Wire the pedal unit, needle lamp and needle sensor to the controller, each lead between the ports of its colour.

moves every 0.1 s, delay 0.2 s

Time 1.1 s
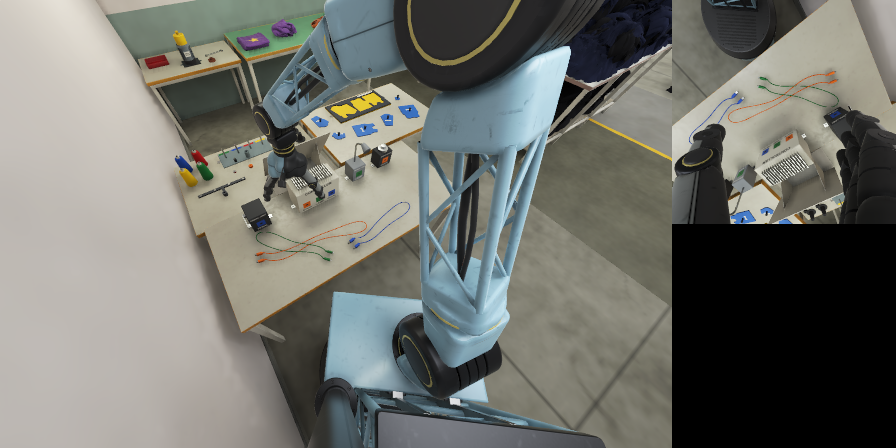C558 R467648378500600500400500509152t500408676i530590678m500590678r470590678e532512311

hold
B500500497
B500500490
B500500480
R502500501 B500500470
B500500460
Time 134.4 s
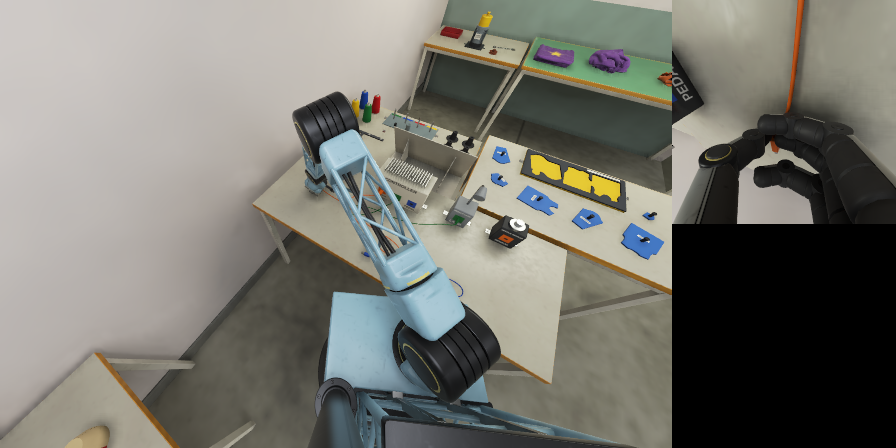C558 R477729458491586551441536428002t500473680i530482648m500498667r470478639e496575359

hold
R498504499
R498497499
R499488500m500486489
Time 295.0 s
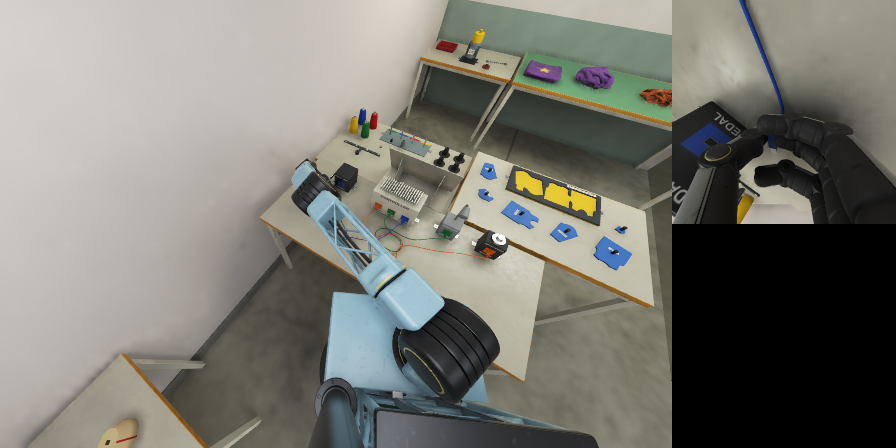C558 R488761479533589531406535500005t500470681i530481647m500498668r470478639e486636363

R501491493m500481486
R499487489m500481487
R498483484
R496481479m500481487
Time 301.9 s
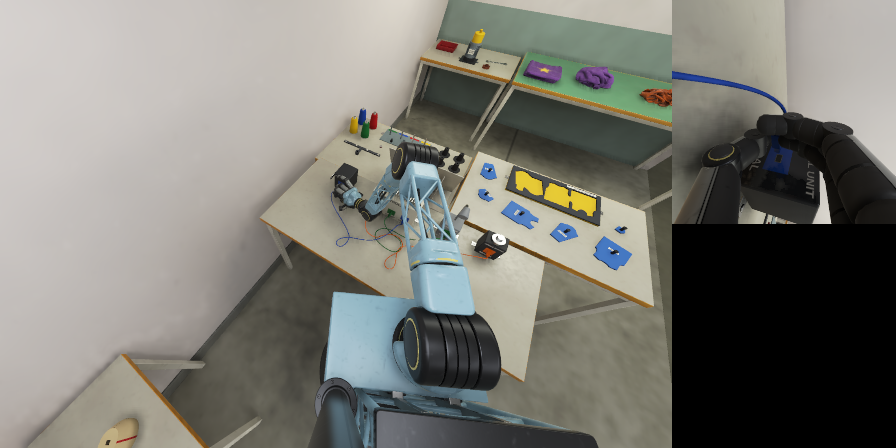C558 R504750469438525574485403520005t500474681i530481647m500503668r470565677e562623385

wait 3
R503500504
R505500507
R506500507
R505500506
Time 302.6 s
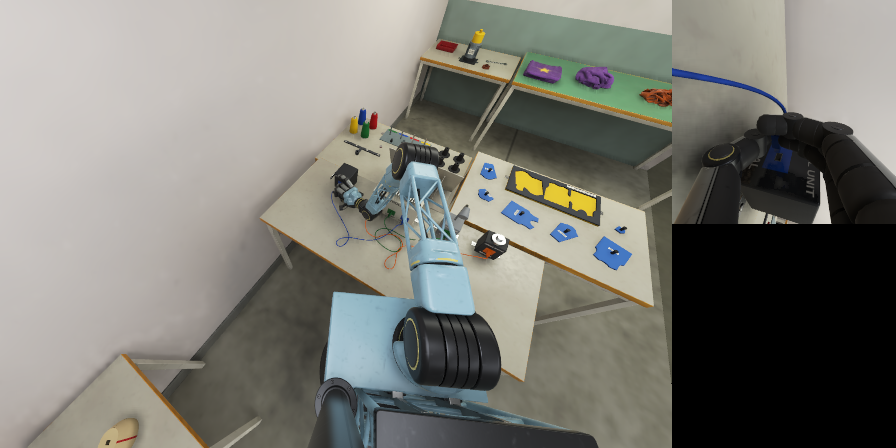C558 R505750470438525574485403520005t500474681i530481647m500503668r470565677e563623385

R504499505
R503500503
hold
hold
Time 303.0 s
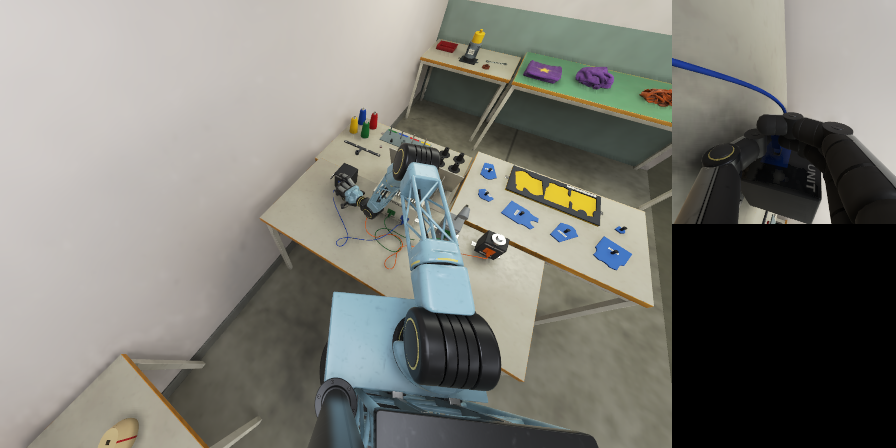C558 R507750472438525574485403520005t500474681i530481647m500503668r470566677e563624385

R500500501
hold
R500500500
hold
hold
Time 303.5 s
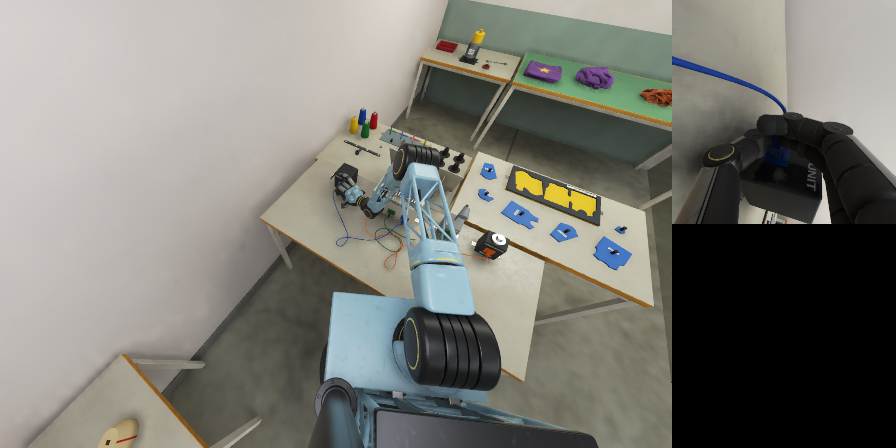C558 R507750473438525574485403520005t500474681i530481647m500503668r470567677e563624385

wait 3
R500500501
R501500502
R501500502
R502500502
R501500503
R502500503
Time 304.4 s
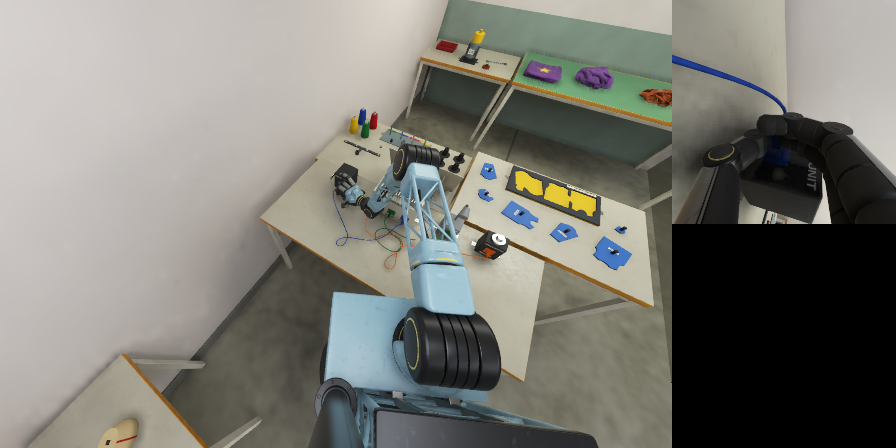C558 R507750473438525574485403520005t500474681i530481647m500503668r470567677e563624385

R502500503
hold
hold
hold
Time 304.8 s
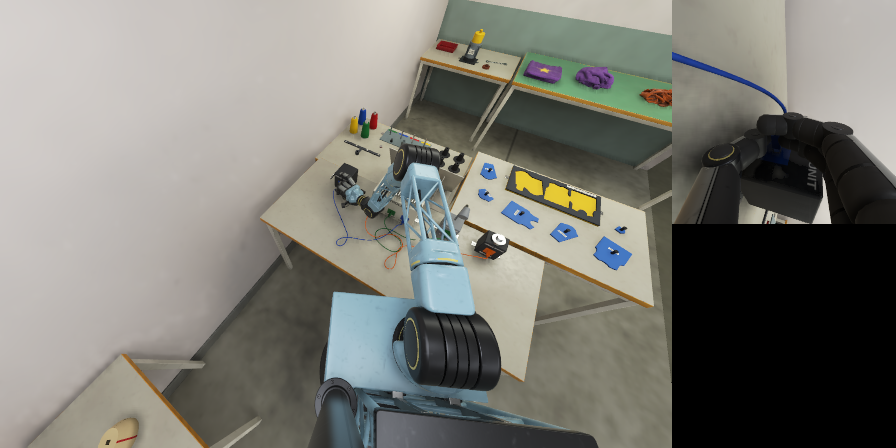C558 R508750474438525574485403520005t500474681i530481647m500503668r470567677e564624385

hold
R502500502
R502500503
R503500504
R503500504
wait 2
R502500503
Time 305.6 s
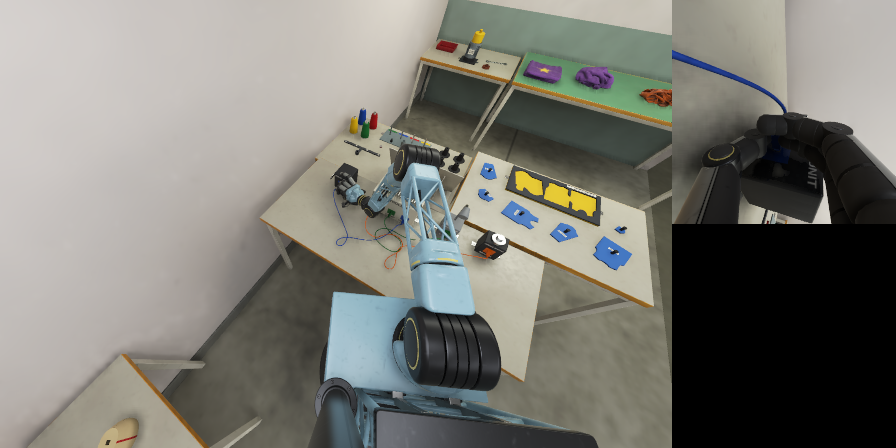C558 R508750474437525574485403520005t500474681i530481647m500503668r470567677e564624385

R503500504
hold
R503500505
R503500505m500485495r500524494
R504500505m500486495
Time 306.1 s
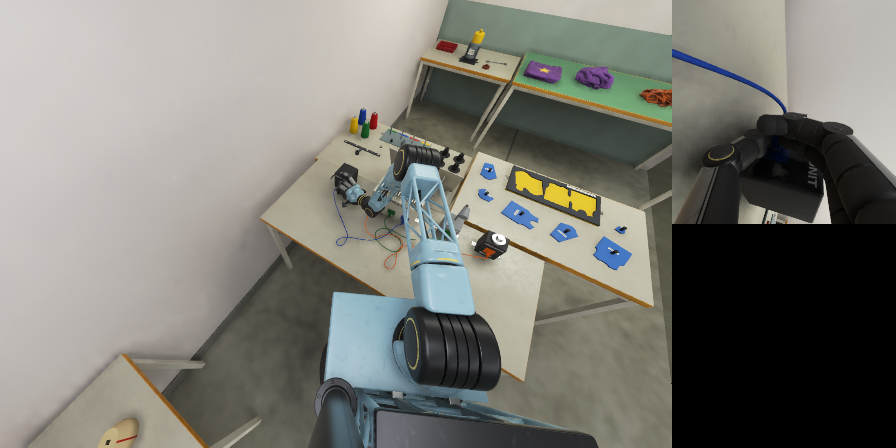C558 R508750475437525574485403520005t500474681i530481647m500503668r470567676e564625385

Rr500524493
R503500505m500484493r500516495
Rr500510498
Rr500506499
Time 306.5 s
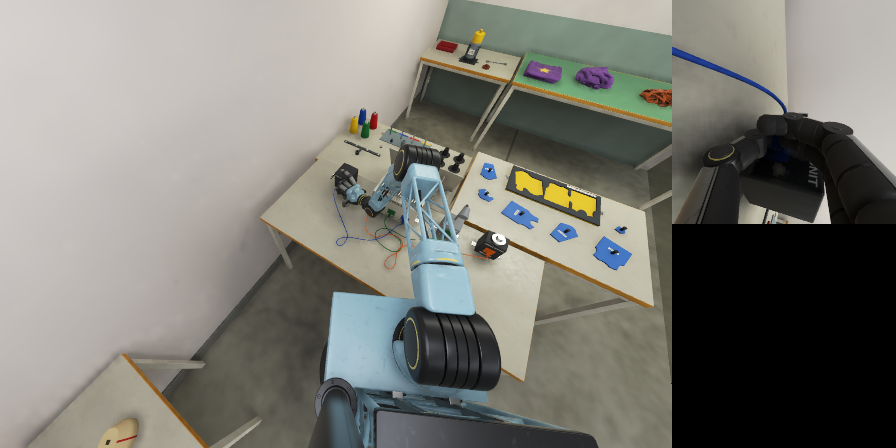C558 R509750475437525574485403521005t500475681i530481647m500503669r470593670e564625385

hold
R503499506
R504499507
R505499508
R505500508
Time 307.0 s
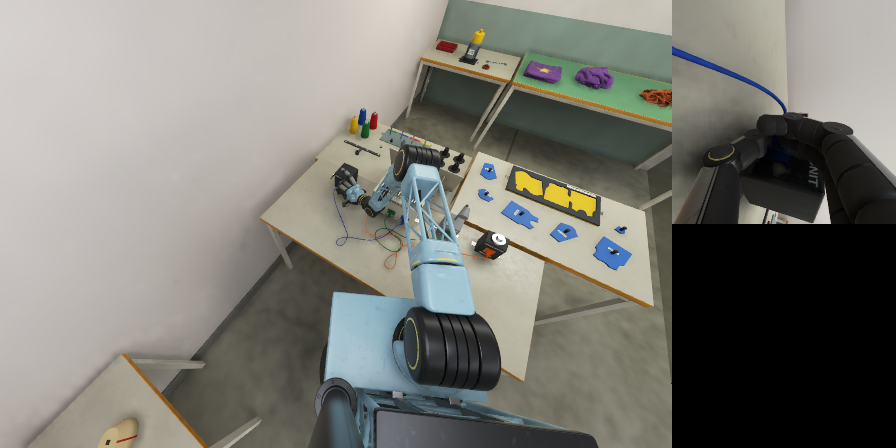C558 R509750475437525574485403521005t500475681i530481647m500503669r470599669e564625385

hold
hold
hold
hold
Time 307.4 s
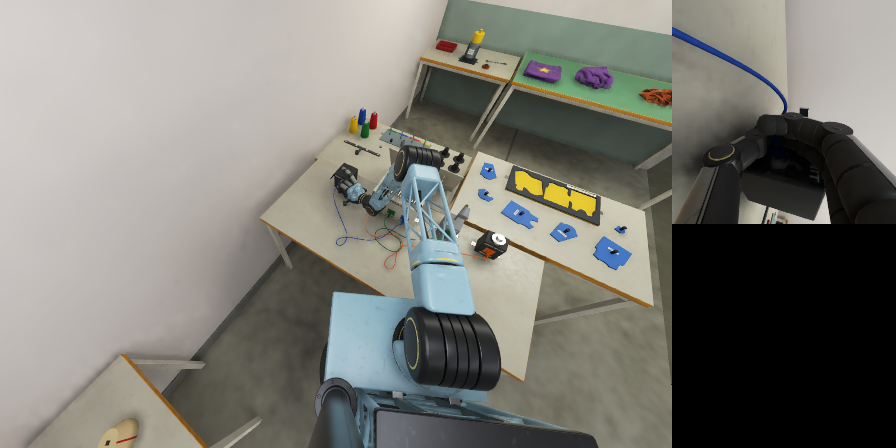C558 R510750477438525574485403520005t500475681i530481647m500504671r470599669e565625385

hold
hold
hold
hold
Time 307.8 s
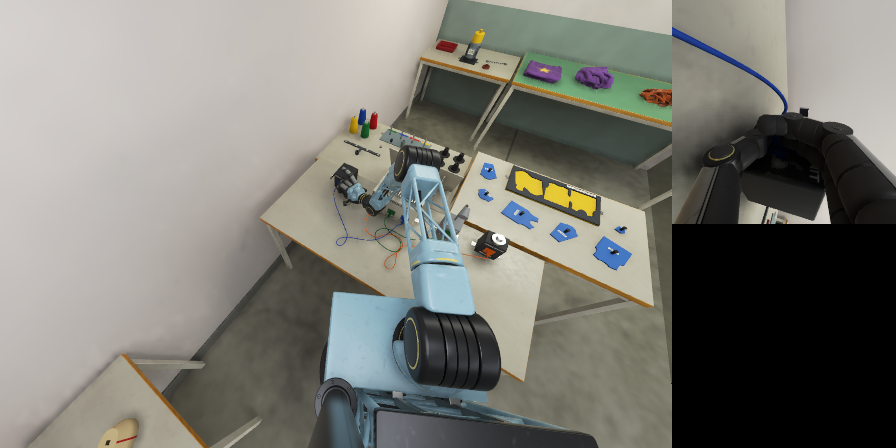C558 R510750477438525574485403520005t500475681i530481647m500504671r470599669e565625385

hold
hold
hold
hold
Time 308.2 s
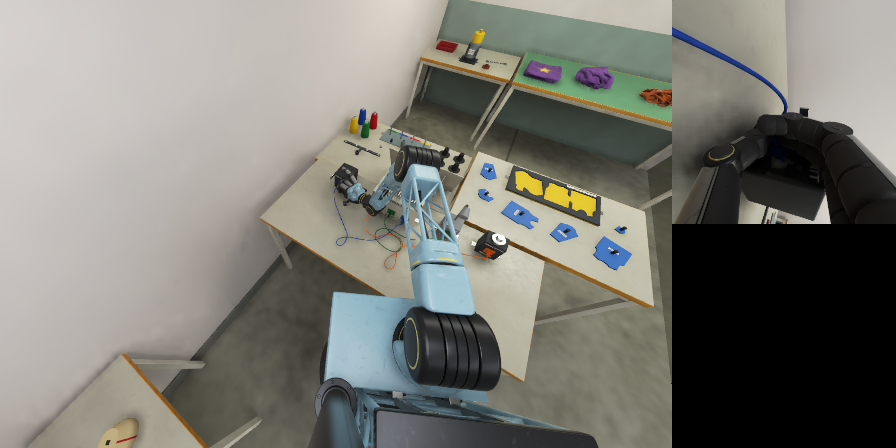C558 R510750477438525574485403520005t500475681i530481647m500504671r470599669e565625385

Rt500501500m500511505r500506499
Rt500501500m500521508
Rt500501500m500522508r500506499
Rt500501500r500507497
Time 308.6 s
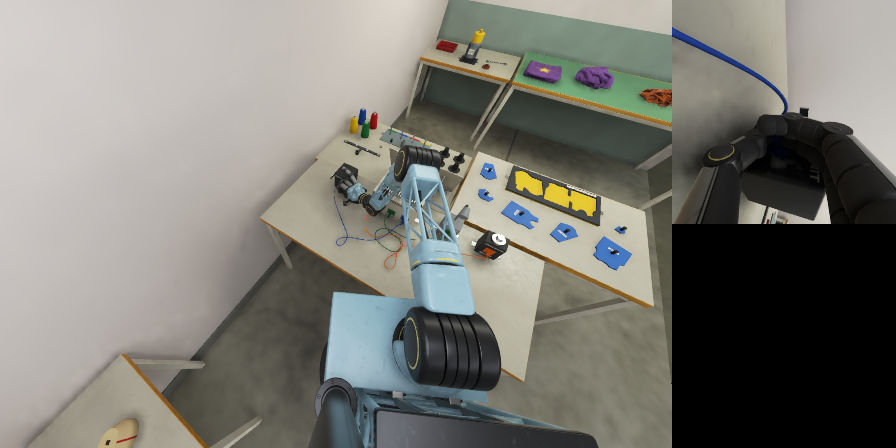C558 R510750477438525574485403520009t500475681i530481647m500507673r470603668e565625385

Rm500500499r500507497
Rm500490497r500508496
Rm500485495r500507497
Rm500489496r500507496
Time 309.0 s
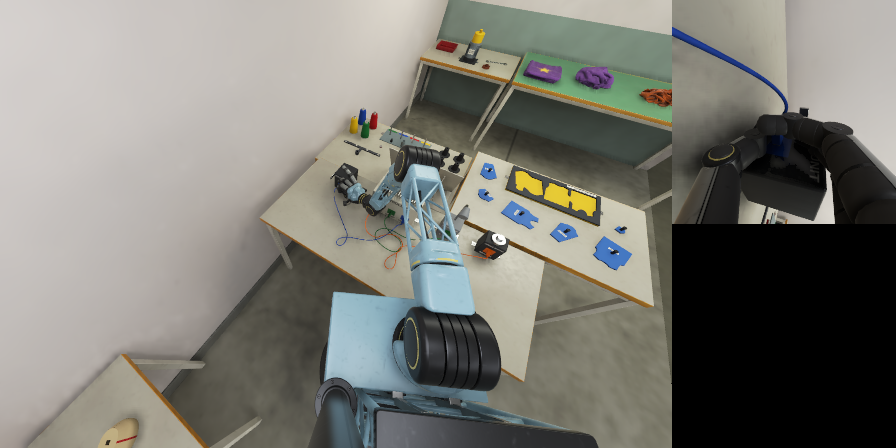C558 R510750477438525574485403520023t500474681i530481647m500520677r470612665e565625385

Rm500492497r500507496
Rr500508494
Rm500498499r500507494
hold
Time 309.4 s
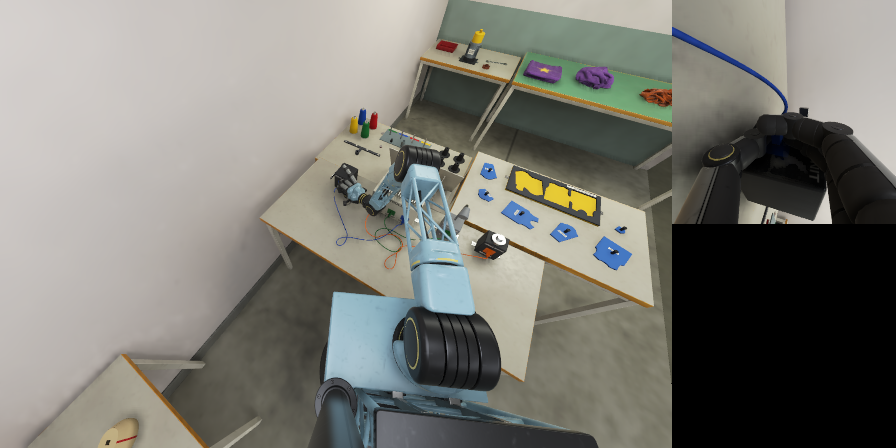C558 R510750477438525574485403520012t500474681i530481647m500509673r470621660e565625385

hold
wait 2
R499500499
R498500497
R497500495
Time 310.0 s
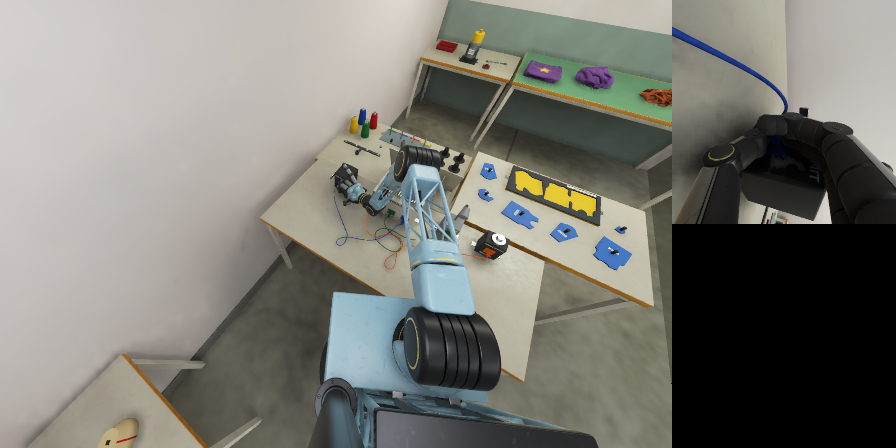C558 R510750477438525574485403520010t500474681i530481647m500507672r470626655e564625385

R495500493
R494499491
R494499490
R494500491
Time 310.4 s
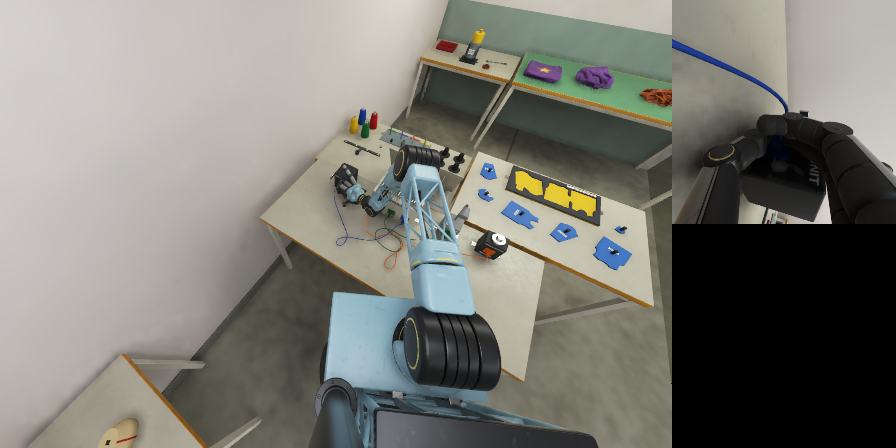C558 R508750475438525574485403520010t500474681i530481647m500508672r470626655e564625385

R495500493
R497500495
hold
hold
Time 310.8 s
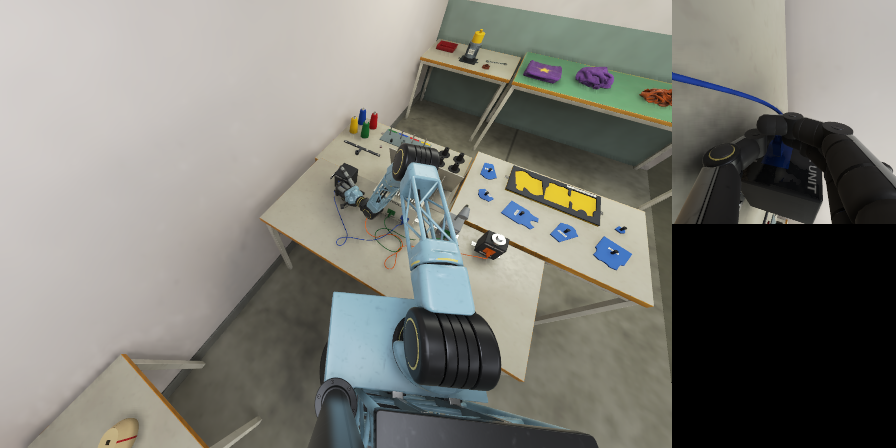C558 R506750472438525574485403520010t500475681i530481647m500508672r470626655e563624385

hold
R500500501
R500499503
hold
hold
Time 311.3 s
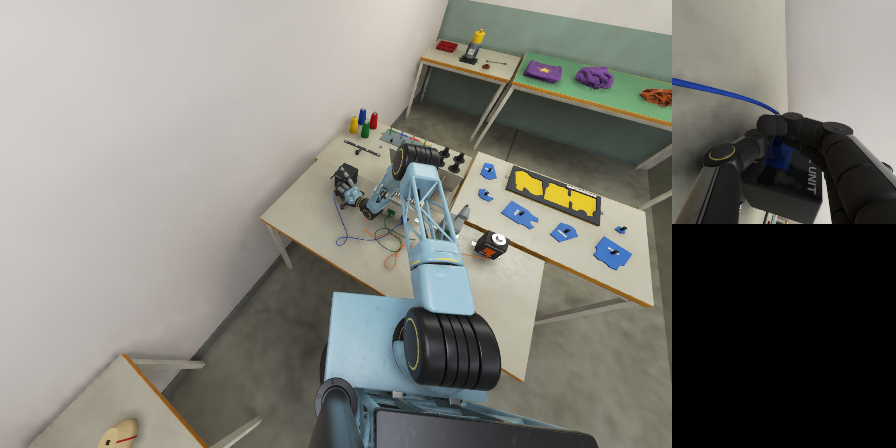C558 R506750471438525574485403520009t500475681i530481647m500508672r470626655e563624385

hold
Rt500519492m500487494
Rm500488494
Rt500524488
Rt500530482m500490495
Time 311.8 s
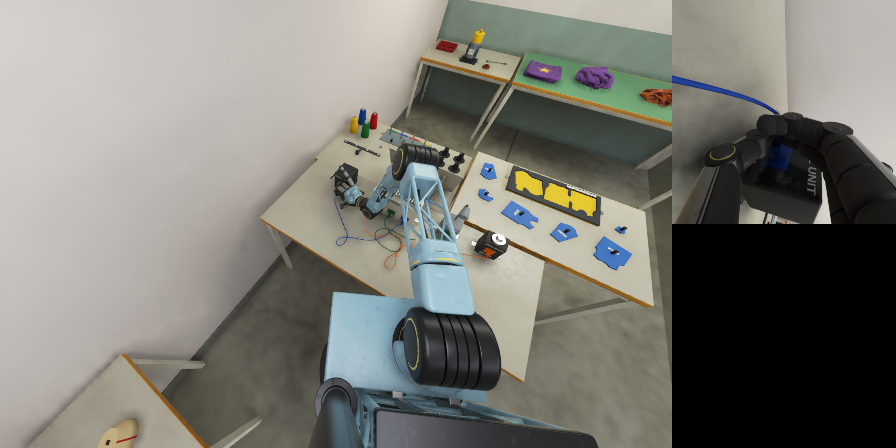C558 R506750472438525574485403520002t500479679i530481647m500504671r470626655e563624385

Rt500535478m500483491
Rt500539474
Rt500538473
R501496499t500538473m500483492
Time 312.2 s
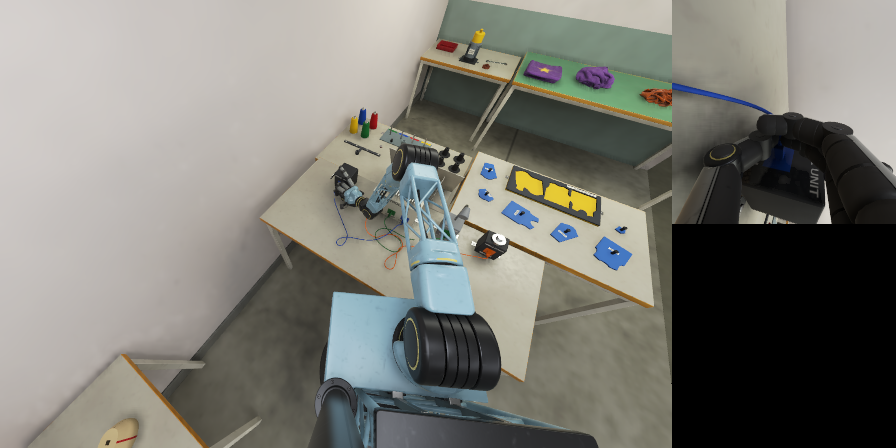C558 R506751472438525574485403521000t500484676i530481647m500505670r470626655e563624385

Rt500538473m500483493
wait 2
R501496499
R501498500
R502499500
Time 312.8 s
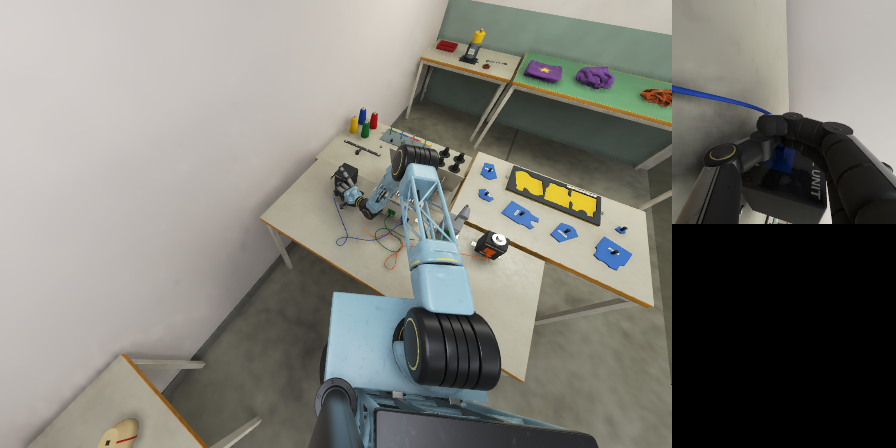C558 R505751472438525574485403521000t500486675i530481647m500507669r470626655e563625384

R502500501
R503499502
hold
hold
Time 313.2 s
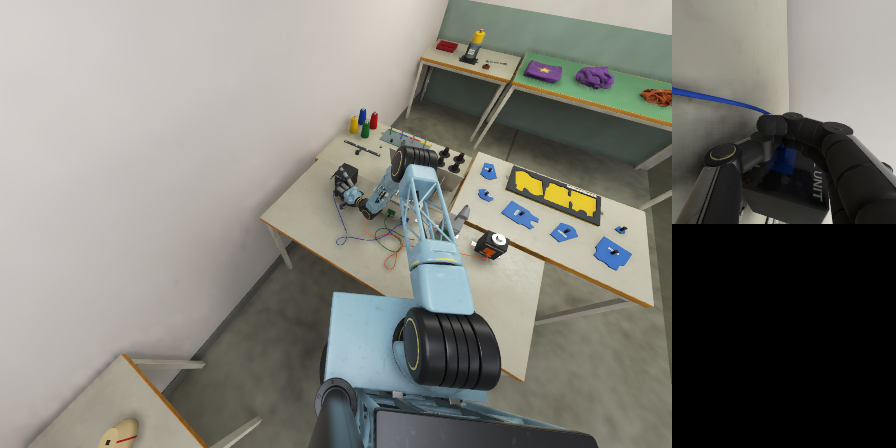C558 R505752472437525574485403520000t500488674i530481647m500508669r470626655e563626385

R503499502
R503500503
R504500504
R505500505
R505500506
R506499507
R507499508
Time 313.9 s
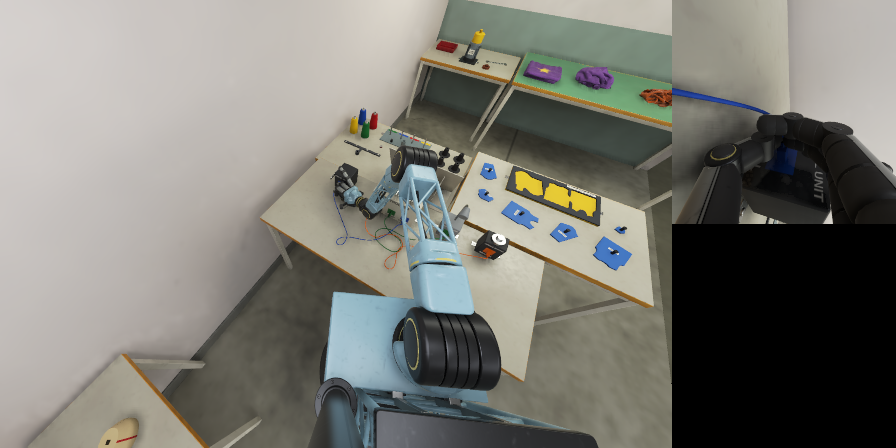C558 R505752473437526574485403521000t500488673i530481647m500508669r470626655e563626385

R507499508
R507499508
hold
R508499508
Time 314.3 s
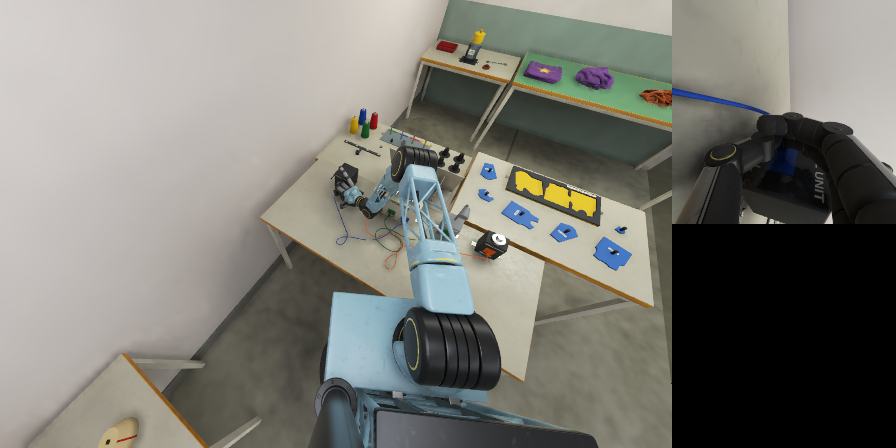C558 R506752473437526573485404522000t500488673i530481647m500508668r470626655e563626385

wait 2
R507499509
R507500509
R508500510
hold
R509500510
hold
Rm500487499
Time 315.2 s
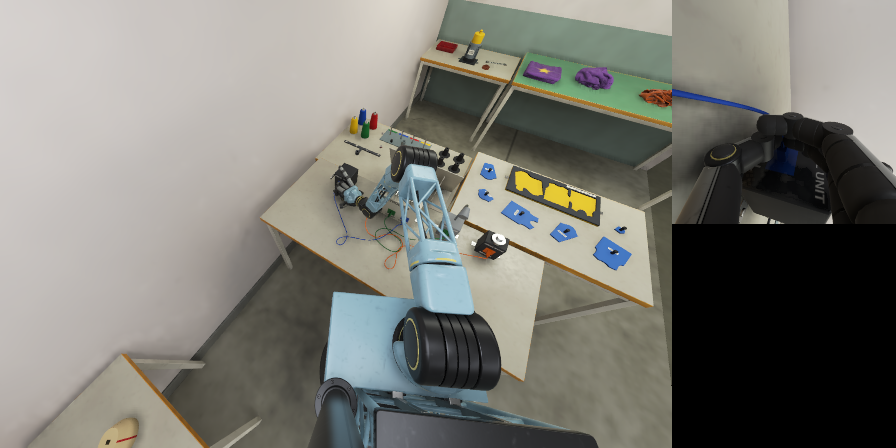C558 R505752474438527573485404522000t500488673i530481647m500508668r470626655e563626385

Rm500489501
hold
R509500510
R509500511m500489501
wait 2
R508499508
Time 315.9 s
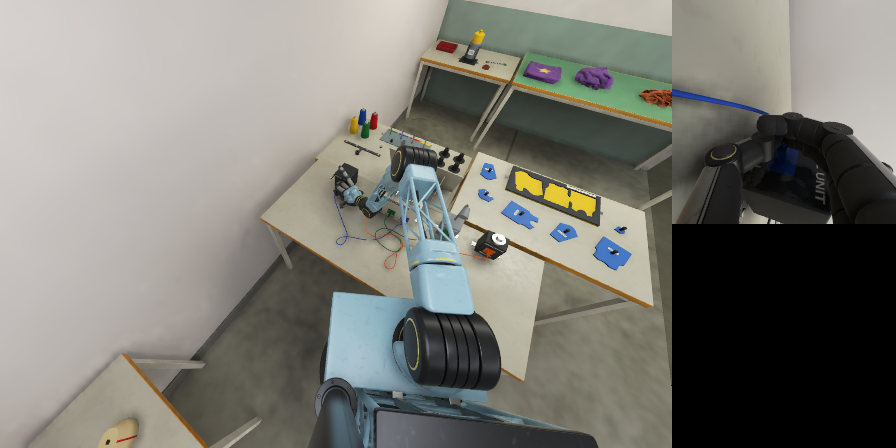C558 R505752474438527573484404523000t500489673i530481647m500509669r470626655e562626386

R506499505
R504500502
R503500500
R502500499
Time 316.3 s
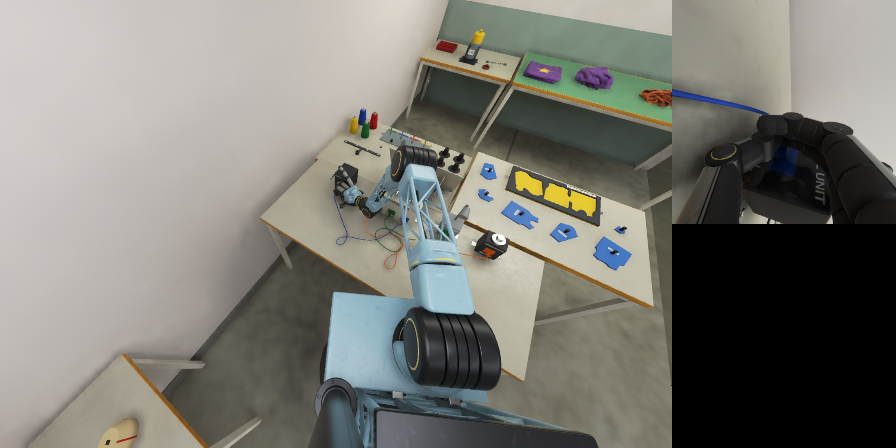C558 R505752474438527573484404522000t500489673i530481647m500509669r470626655e562625385

R502500498
R501500497
hold
hold
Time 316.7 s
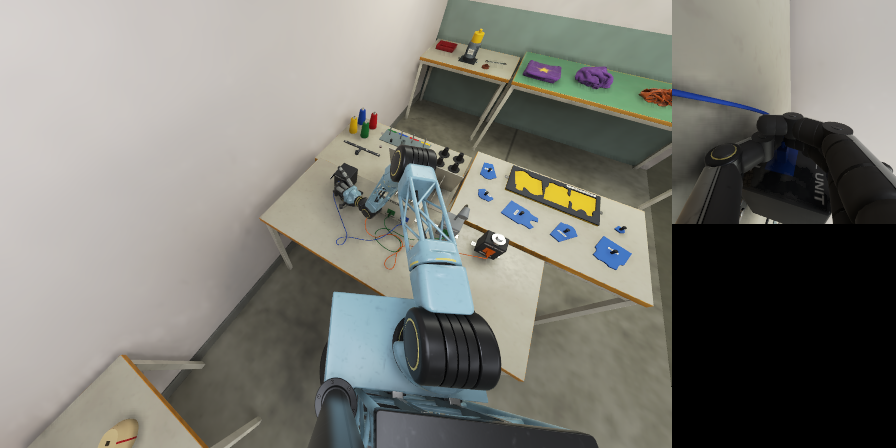C558 R505752473438527573484404521000t500489674i530481647m500509670r470626655e562625385

Rt500510495m500508503
Rt500501500m500513502
Rt500501500m500512500
Rt500501499m500513500
R501500499m500515501
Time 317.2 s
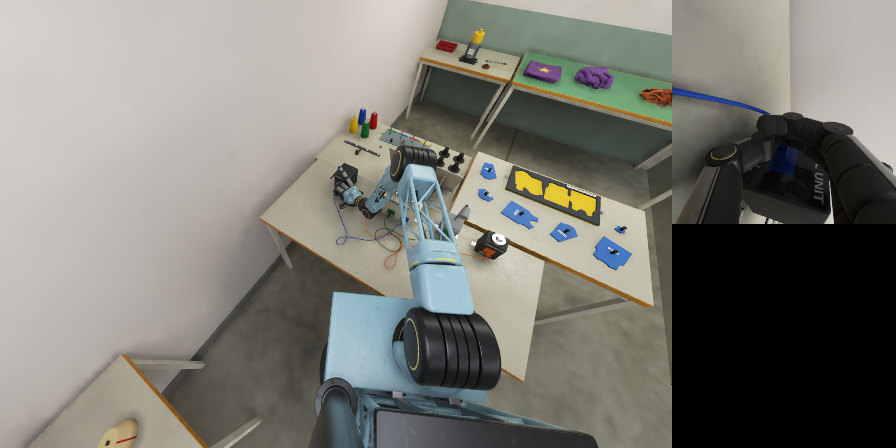C558 R505752473438526574484404521006t500487675i530481647m500517671r470626655e562625385

Rm500517502
Rm500516501
Rm500510500
Rm500505500
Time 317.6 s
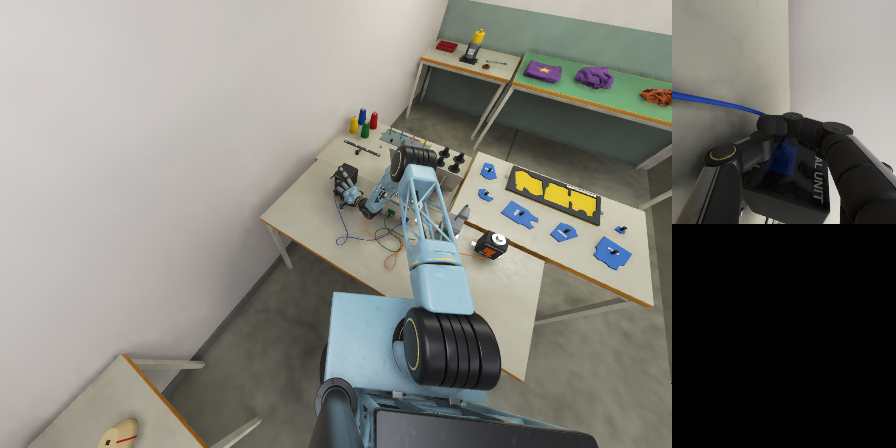C558 R505752473438526574485403521024t500486675i530481647m500534672r470626655e562626385

hold
hold
R500501497
R499502495
R498502492
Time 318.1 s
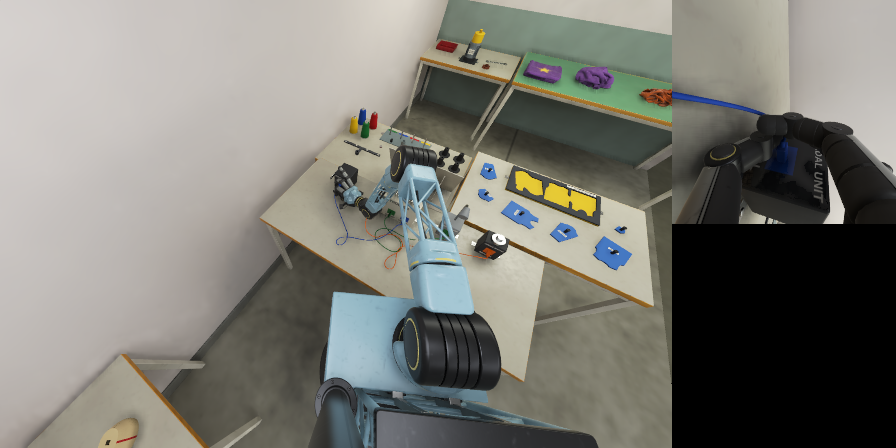C558 R505752473438526574485403521031t500486675i530481647m500541672r470626655e562626385

R497502490
R501501489
R506499489
R512495486
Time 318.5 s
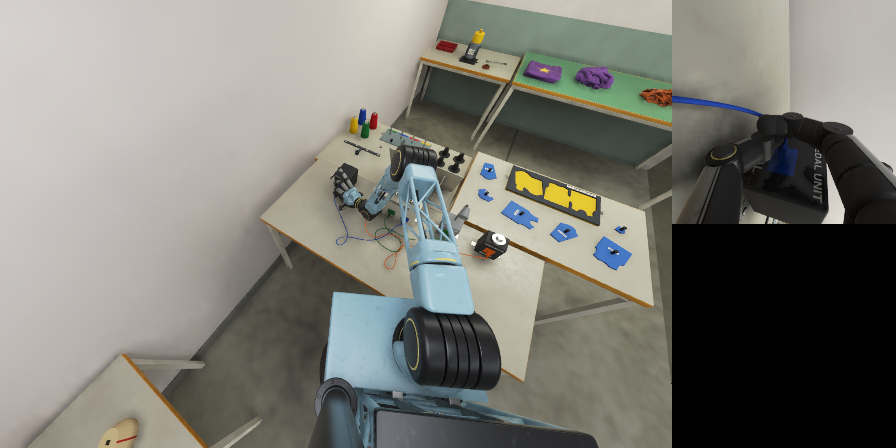C558 R504752470438526574484403520028t500489674i530481647m500541672r470626655e562625385

R514488483
R508473481500500499500m500500503
R497462480498501496500m500499504
R484461478494500492500m500499504e492438493
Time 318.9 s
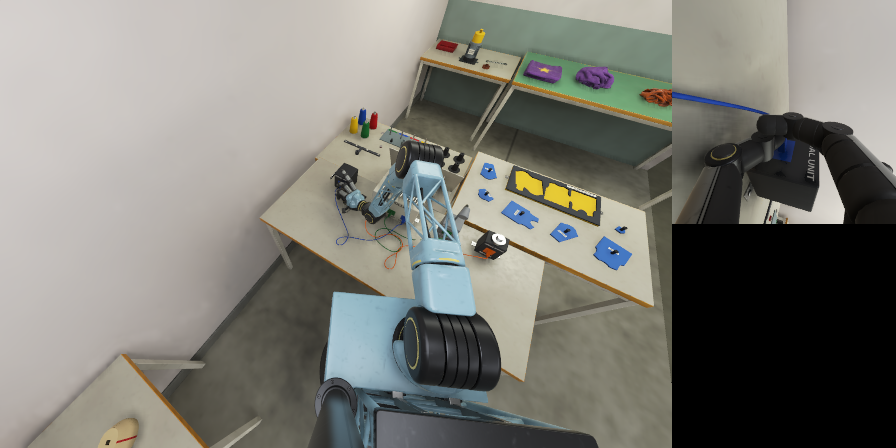C558 R509749464438525574485403520028t500489673i530481647m500541672r470626655e565621385

R475468476491499488500m500499503
R474475477489499486500m500500502
R473480478489499484500
R474483479489499484500
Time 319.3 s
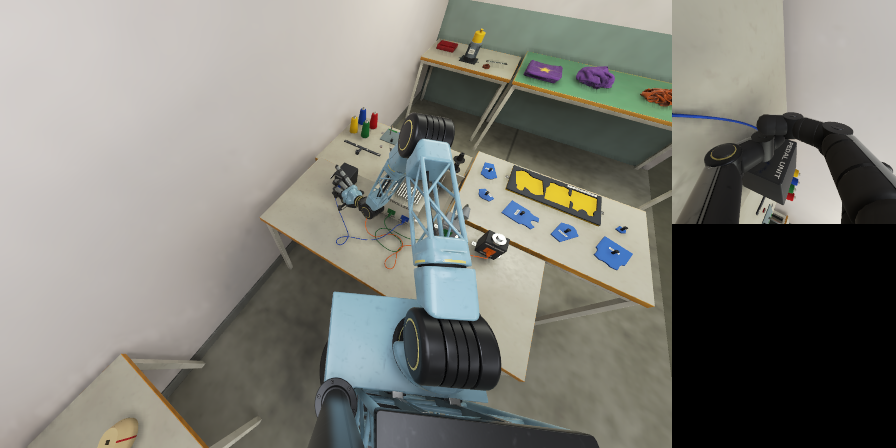C558 R502734454442540571473408529028t500489673i530481647m500541677r470626655e561598382

R475485480489499484500
R476486481489498484500
R476488481489498483500
R477489482490499483500
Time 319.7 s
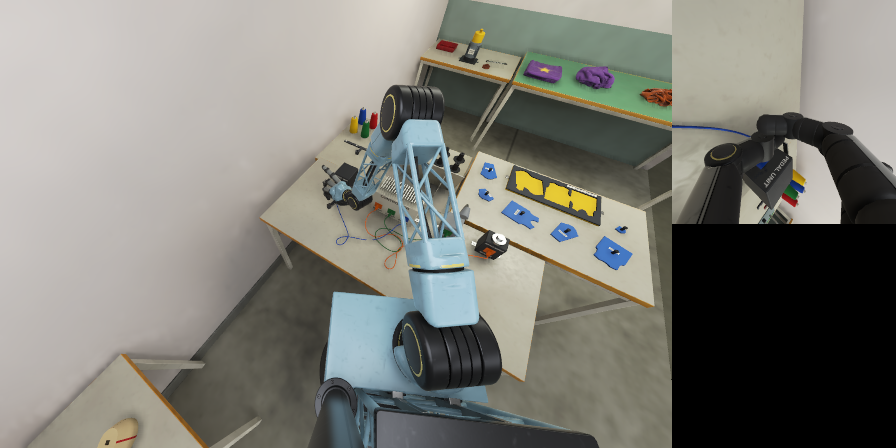C558 R491727444454564561451424543029t500489673i530481647m500541678r470626655e540572373

R477489482490499483500
R477489483491499483500
R478490483492499483500
R477491483492499484500
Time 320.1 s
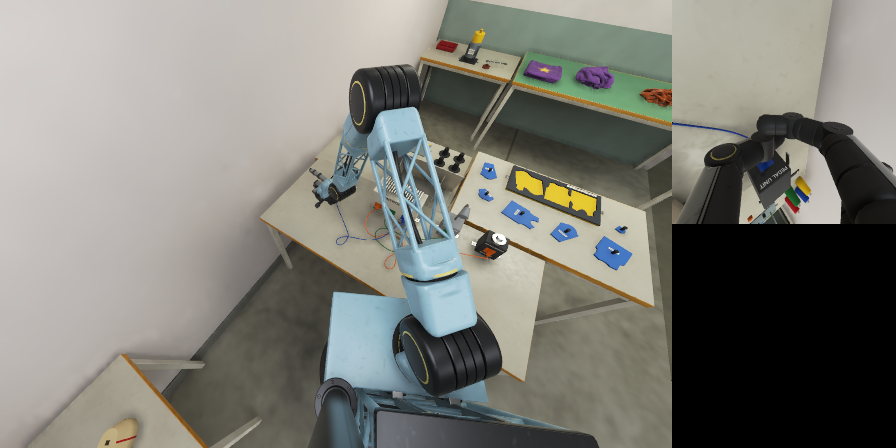C558 R483723437470581551434444550029t500489673i530481647m500541678r470626655e520560361

R477491483492499484500
R478491482493499484500
R476490482493499484500
R474490480493499483500
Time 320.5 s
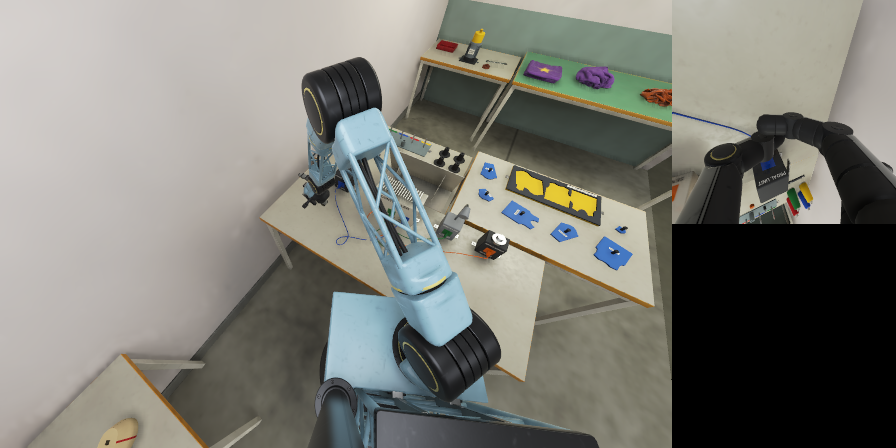C558 R474720429488590541423465554029t500489673i530481647m500541678r470626655e498556348

R471490478493499482500
R469489475494499483500e454507464
R469489475495499485500e464507469
R476491480497499488500
